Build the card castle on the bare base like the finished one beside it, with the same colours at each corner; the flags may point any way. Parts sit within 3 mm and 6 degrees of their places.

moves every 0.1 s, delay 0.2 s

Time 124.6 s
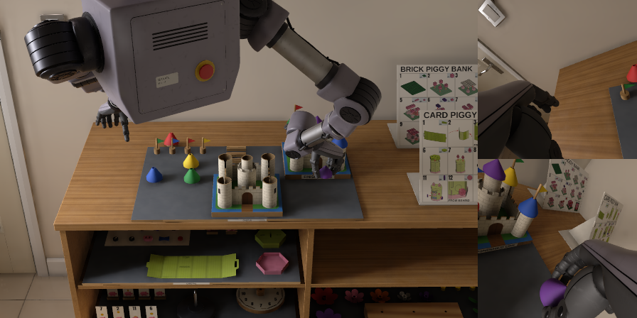C532 R557783681500600500587500549037t515521624i523573625m505573625r488543555l472540551e562687608 L395773734500600500550500413096t515512623i526395624m505394625r484394622l460398603e393678645

B518515500
B530525500
B539532500
B540533500
B538531500
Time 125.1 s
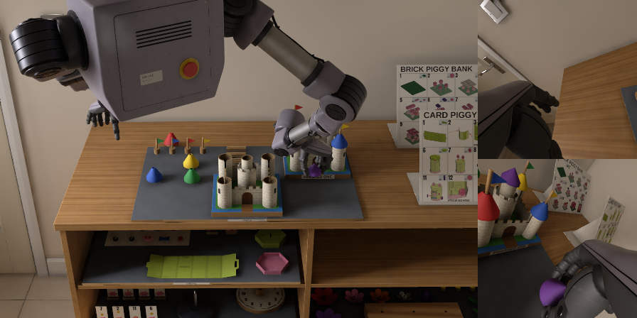C532 R546783685500600500587500549037t515521624i523573625m505572625r488543555l472540550e553687611 L384773738500600500550500413096t515512623i526395624m505394625r484394622l460398603e385678648

B530524500
B519515500
hold
hold
hold
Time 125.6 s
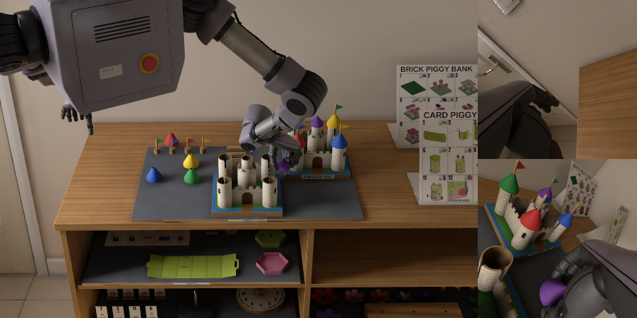C532 R526783693500600500587500549037t515521624i523573625m505572625r488543555l472540550e532687619 L364773746500600500550500413096t515512623i526395624m505394625r484394622l460398603e363678657

Rt500512498
hold
hold
R495489501
R487477502
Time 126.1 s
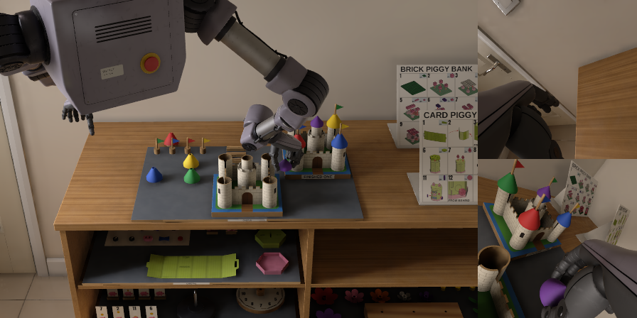C532 R527783692500600500587500549037t515521624i523573625m505572625r488543555l472540550e532687619 L365773745500600500550500413096t515512623i526395624m505394625r484394622l460398603e363678657

R473473505
R459477508
R448483510
R448490510
R460502507
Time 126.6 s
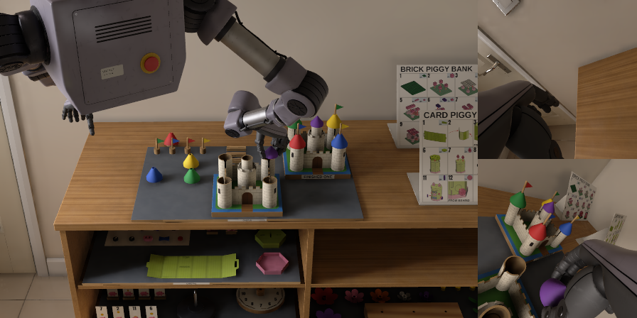C532 R513772695500600500587500549037t515521624i523573625m505572625r488543556l472540550e532687619 L365773745500600500550500413096t515512623i526395624m505394625r484394622l460398603e363678657

R476511504
R489510502
R496504501500500501500
hold
hold
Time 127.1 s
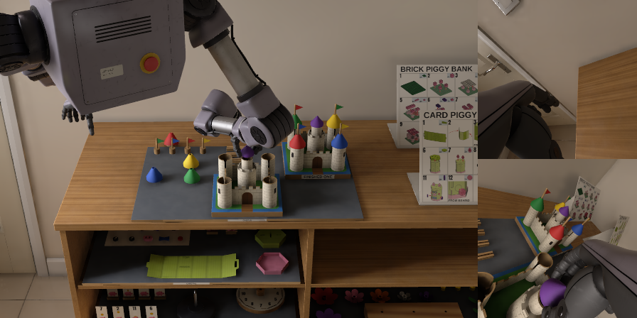C532 R498773698500600500587500549037t515521624i523573625m505572625r488543556l472540550e511705614 L365773745500600500550500413096t515512623i526395624m505394625r484394622l460398603e363678657

hold
hold
R501500500
hold
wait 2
R500502500499500499500
